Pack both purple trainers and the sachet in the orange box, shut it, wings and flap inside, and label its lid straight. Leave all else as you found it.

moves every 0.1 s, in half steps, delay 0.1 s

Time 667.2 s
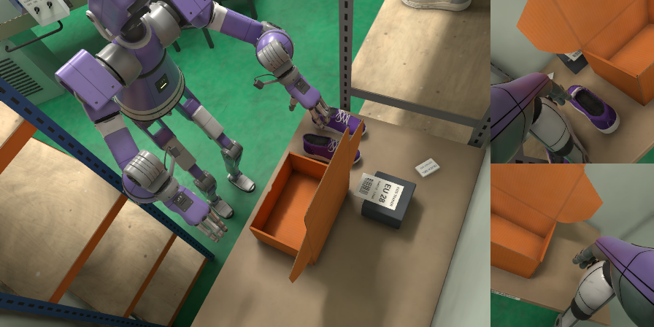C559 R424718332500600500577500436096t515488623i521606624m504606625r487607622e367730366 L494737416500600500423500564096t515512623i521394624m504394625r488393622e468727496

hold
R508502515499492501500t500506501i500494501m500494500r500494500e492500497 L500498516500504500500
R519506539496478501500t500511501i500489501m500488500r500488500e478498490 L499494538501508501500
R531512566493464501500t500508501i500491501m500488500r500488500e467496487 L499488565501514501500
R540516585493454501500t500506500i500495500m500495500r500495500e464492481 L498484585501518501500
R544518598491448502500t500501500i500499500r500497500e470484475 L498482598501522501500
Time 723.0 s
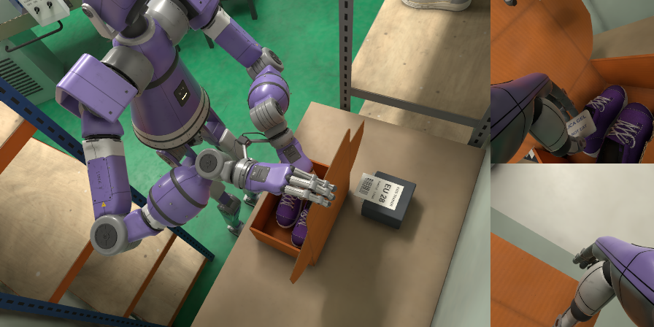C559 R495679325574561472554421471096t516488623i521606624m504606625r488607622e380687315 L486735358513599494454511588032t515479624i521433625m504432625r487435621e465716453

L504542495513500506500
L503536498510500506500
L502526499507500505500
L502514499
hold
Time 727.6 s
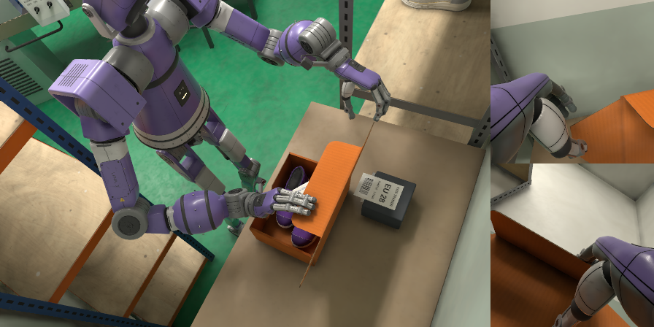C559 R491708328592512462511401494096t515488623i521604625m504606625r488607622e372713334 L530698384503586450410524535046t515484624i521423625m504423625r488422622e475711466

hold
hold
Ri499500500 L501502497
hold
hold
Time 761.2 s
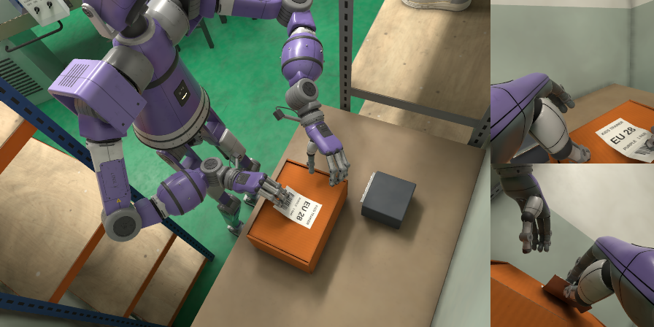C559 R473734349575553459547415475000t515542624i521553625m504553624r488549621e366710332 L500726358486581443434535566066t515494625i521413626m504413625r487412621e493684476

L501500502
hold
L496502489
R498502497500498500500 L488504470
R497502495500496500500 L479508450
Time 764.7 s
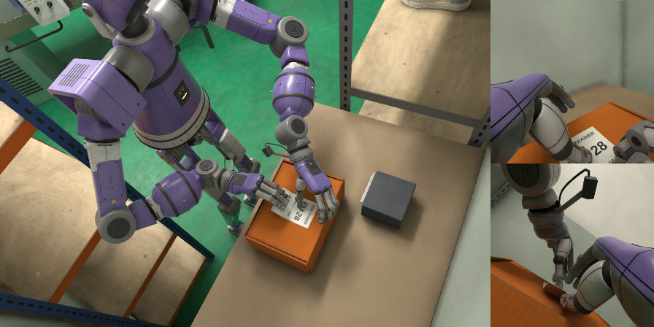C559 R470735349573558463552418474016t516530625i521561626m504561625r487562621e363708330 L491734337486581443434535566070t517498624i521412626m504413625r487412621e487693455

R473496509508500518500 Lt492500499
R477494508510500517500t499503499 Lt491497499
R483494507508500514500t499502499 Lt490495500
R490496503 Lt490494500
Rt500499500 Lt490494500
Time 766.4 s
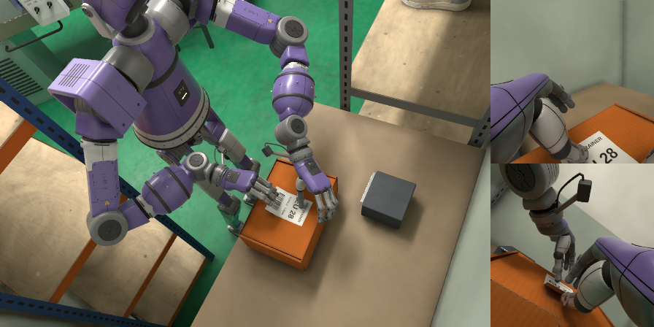C559 R464734351564569468562428469013t515532624i521561626m504561625r487562621e360704327 L491734337486581443434535566064t513491624i521412626m504413625r487412621e487693455

R488498507 Lt496502500
hold
Lt496503500
Lt497503500
R501500497501500502500 L503506501t497503499
R503492498506500510500 L503494501t497504499
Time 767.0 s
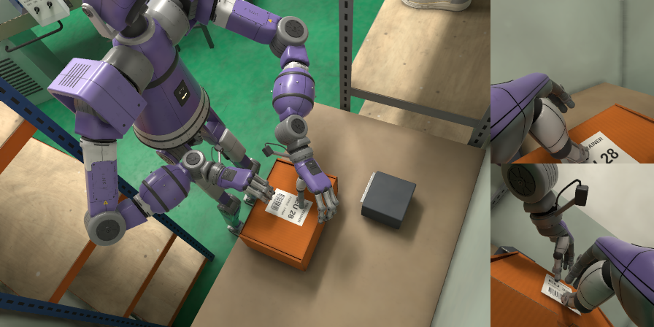C559 R462734353564569468562428469013t515532624i521561626m504561625r487562621e358704327 L491734337486581443434535566064t514492625i521412626m504413625r487412621e487693455

R508484498511500524500e520484482 L504478502
R513482495519498533500e531474473 L506458510501498497500t500502500
R517486490524498539500e535468469 L507450524502496495500t503499500
R518490487527498540500 L511460544504492491500
R521496484530496541500 L518474564507488489500
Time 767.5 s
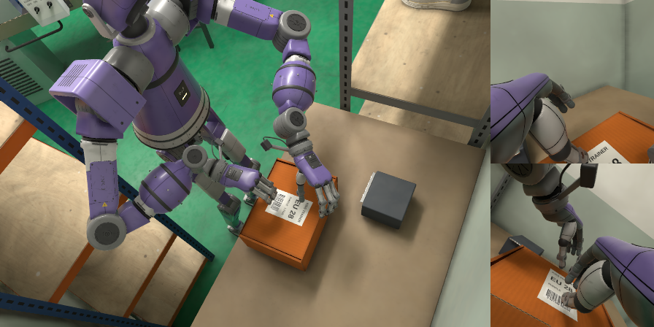C559 R464732351547585478576448462014t515532624i521561626m504561625r487562621e364699322 L492727339489582443433536565068t512495624i521412626m504413625r487412621e490689457

R521502481531496542500 L521486573509488488500t501499500e512486558
R521502481532496540500 L521488573508488486500e511484556
R523504480533496541500 L522488575508486486500e508486558
R524510482532496540500 L522488575508486486500e504488555
R520518486526498534500 L522488575508486486500e499486556
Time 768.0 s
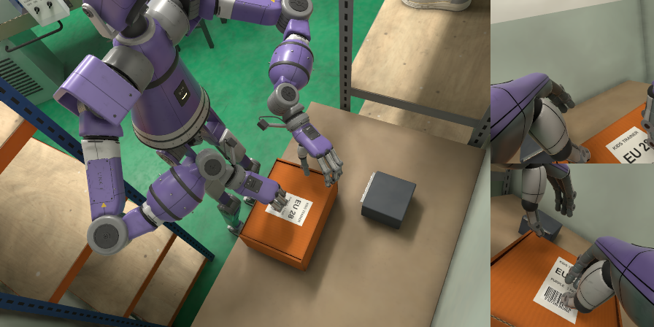C559 R468732347513599505589491456014t515532624i521561626m504561625r487562621e375691316 L498722358505585448431540560066t514494624i521412626m504413625r487412621e492686472

R515528489518498524500 L521490573509488488500e498486554
R506528494511498512500 L521490573511488487500e496486553
R502526496505500504500 L521490573510486485500e495486551
R514512492 L517488562506488487500e495486544
R529506486 L513494548505492493500
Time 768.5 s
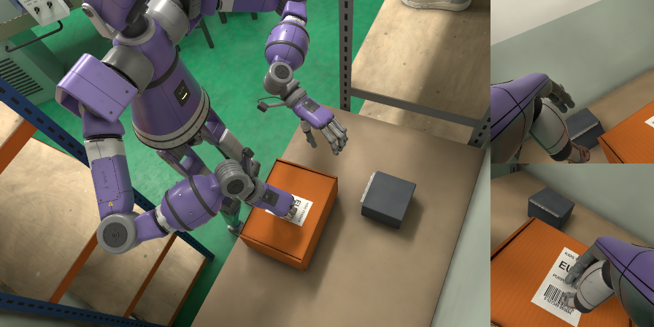C559 R471738345495598520590514458013t515532624i521561626m504560625r487562621e381690316 L505719378522587457429545554066t514494624i521412626m504413625r487412621e492682487

R539504480i500501500m500503502r500501501 L510500526504496495500
R543504478i500502500r500502501
R543504478m500504502
R538504485498500501500i500503500m500506502r500503502 L499500498
R536504514490500506500m499507503r500504502
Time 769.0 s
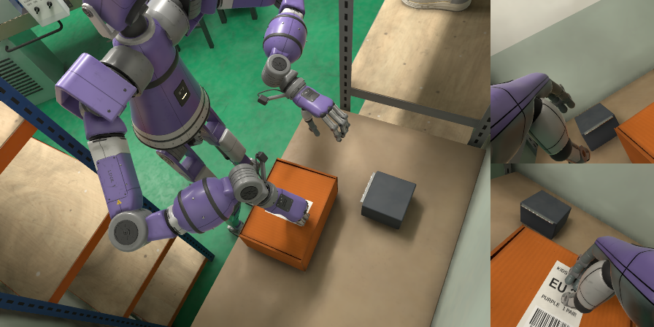C559 R480738341494598520590514458011t515532624i521560625m504558624r488560621e389691318 L507718385528587460429547553066t514494624i521412626m504413625r487412621e491681492

R528506541480500509500r500504502
R502506545483500507500i500502501m499506503r500504501
R476506534m500506503
R458508524r500499499
R455510521r500498499e472500491
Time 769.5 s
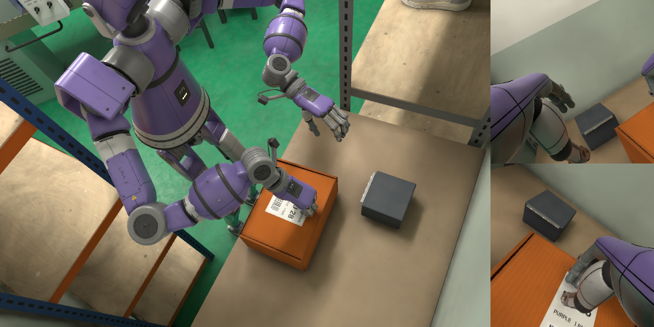C559 R484737347490599510589513456016t515532624i521563626m503563626r488564623e397693321 L507718385528587460429547553066t514494624i521412626m504413625r487412621e491681492

R455510521i500499499m500502501
R456510520i500498499m500501501
R456510520i500498500m500500501
R455510521
R455510521m500500501
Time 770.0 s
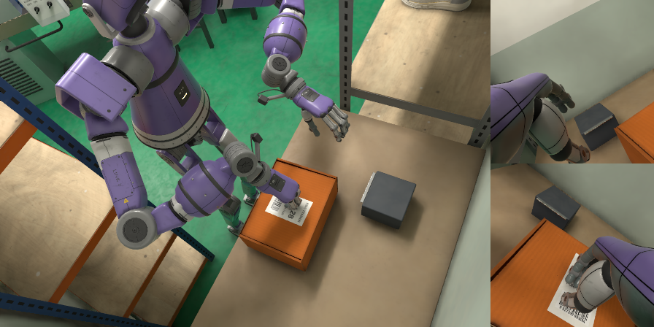C559 R473738352490599510589513456015t515532624i521562625m504564626r488562622e390693319 L507718385528587460429547553066t514494624i521412626m504413625r487412621e491681492

R458510515503500501500
R461510488512500498500m500501501
R467508459521500493500m500501501
R490506458515500494500i500501500
R511506471508502498500
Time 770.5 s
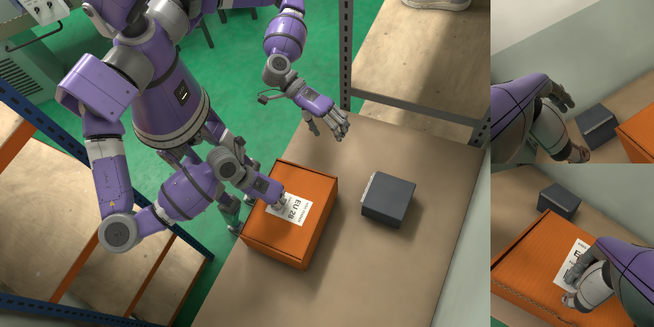C559 R464738352493598517590513458013t515532624i521561626m504559624r488562622e378691316 L507718385528587460429547553066t514494624i521412626m504413625r487412621e491681492

R527506482m500505503
R531502485m500506503
R521490488m500507503
R510478494m500508503r499502501
R503480498r500501500
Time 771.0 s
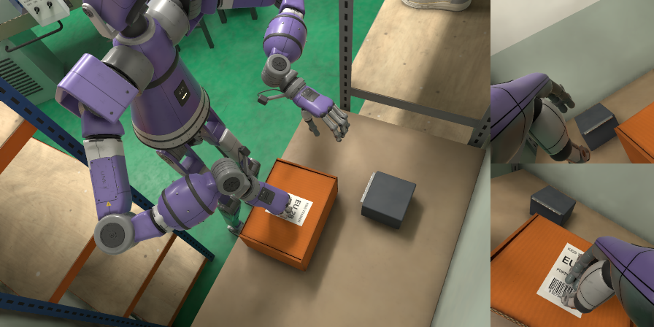C559 R468737347494598520589514457014t515532624i521561625m504561626r488562621e380690316 L507718385528587460429547553066t514494624i521412626m504413625r487412621e491681492

Rm500499499
Rm500497498
Rm500496498r500499500
hold
hold
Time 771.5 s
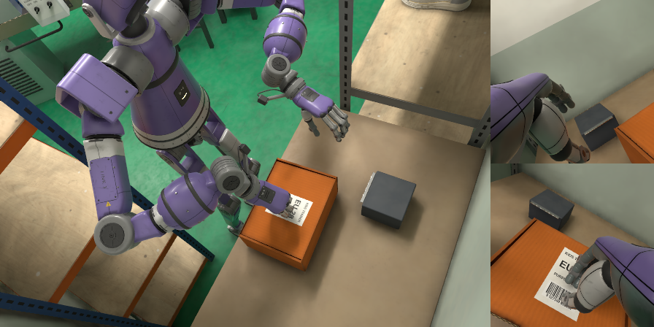C559 R469735346495598520589514457014t515532624i521561625m504562625r488562621e380689315 L507718385528587460429547553066t514494624i521412626m504413625r487412621e491681492

hold
R498500501
hold
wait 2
R493482488t500494500i500506500m500506500r500507500
R489462472497500499500t500488500i500512500m500512500r500510500
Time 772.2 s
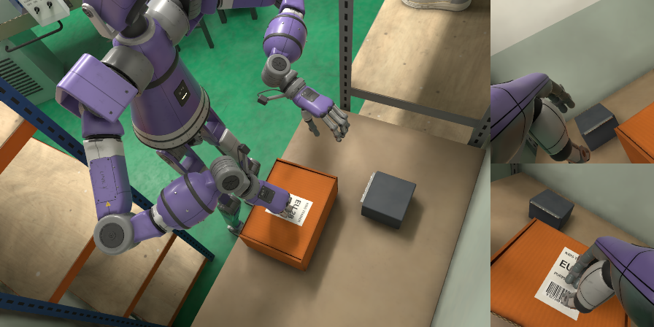C559 R468734346494598520589514457014t515532624i521562625m504561625r488562621e380689315 L507718385528587460429547553066t514494624i521412626m504413625r487412621e491681492

R490454450493500492500t500484500i500516500m500515500r500513500e471460482
R494456432488500486500t500482500i500518500m500517500r500516500
R497464421483500482500t500482500i500517500m500518500r500515501
R499472418481502479500r500515500
R502474414478502478500r500509500
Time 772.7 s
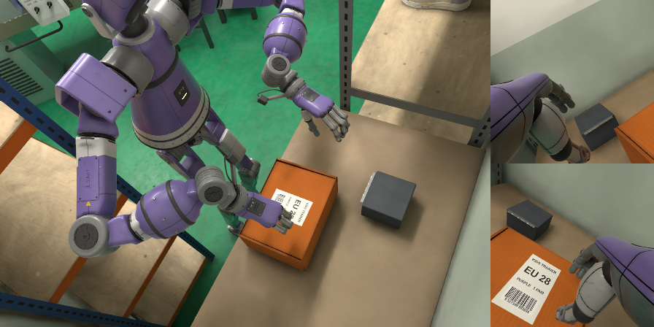C559 R467724330505599510590500457062t515509624i521586626m504585625r487583622e372680312 L507718385528587460429547553066t514494624i521412626m504413625r487412621e491681492

R501474412477502476500
R502476414477502476500
R501476417478502478500
R502480430482502480500
R501484444487502485500
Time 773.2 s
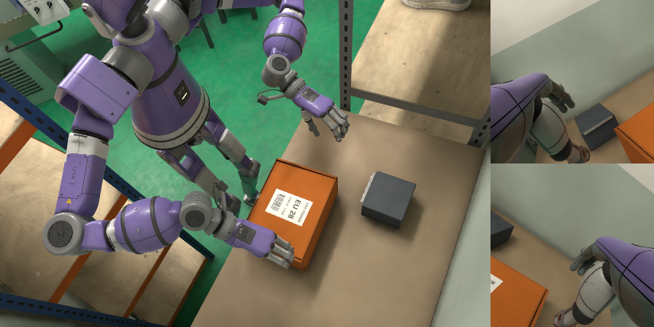C559 R468717307525596490587473458070t515504624i521589626m504590625r487590622e360674311 L507718385528587460429547553066t514494624i521412626m504413625r487412621e491681492

R501492469492500491500
hold
R499500498
hold
hold
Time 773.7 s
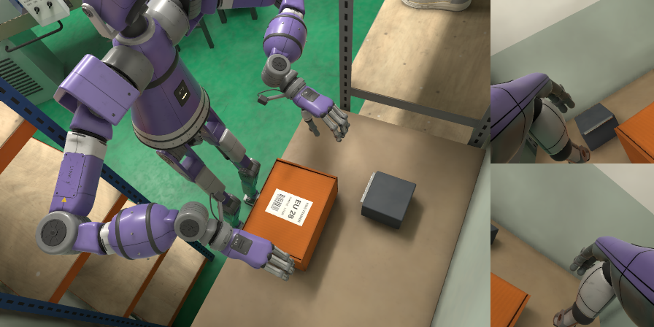C559 R468715301531594485585466459070t515504624i521589626m504590625r487590622e357672311 L507718385528587460429547553066t514494624i521412626m504413625r487412621e491681492

hold
hold
hold
hold
hold
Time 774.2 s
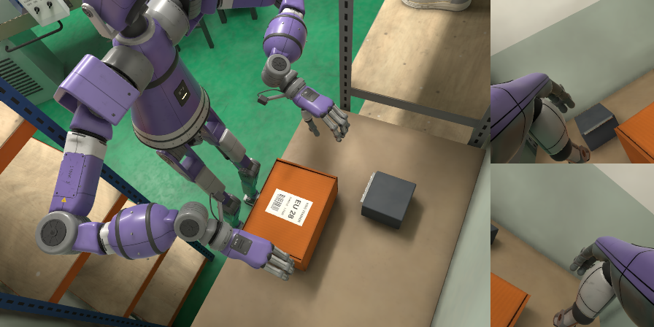C559 R468715301531594485585466459070t515504624i521589626m504590625r487590622e357672311 L507718385528587460429547553066t514494624i521412626m504413625r487412621e491681492

done
